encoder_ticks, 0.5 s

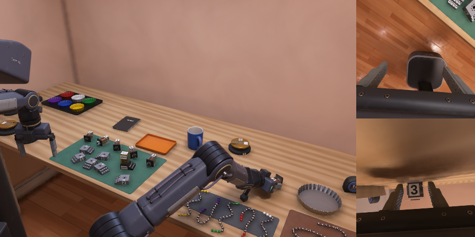R joints 54 46 6 72 -149 18 -45, 509 -761 16, 52 -70 -50, 80 60 0, 49. L joints -16 20 -1 91 -20 75 22, 453 166 193, 0 0 -100, 0 -100 0, 110. Torso joints 416. Base. Camera -512 -384 845, 89 2 -46, 2 -100 0
2660,2576,2120,2869,353,2256,1542,49,1861,2277,2041,3083,1824,2907,2297,110,416,0,0,2048

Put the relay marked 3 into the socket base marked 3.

2661,2576,2122,2869,351,2256,1543,10,1861,2277,2041,3083,1824,2907,2297,110,416,0,0,2048
